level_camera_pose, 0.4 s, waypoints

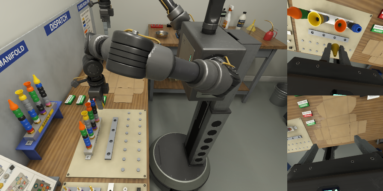R -215 331 1016, 0 100 0, -4 0 100, 110. L -186 516 537, 1 100 0, 1 0 100, 24. Base. Camera 726, 1 65 76, 100 -2 0
R446583504500600500496500600110 L454629384501600500501500600024 B500500500

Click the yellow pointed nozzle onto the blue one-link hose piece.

L439620397500600500502500600016
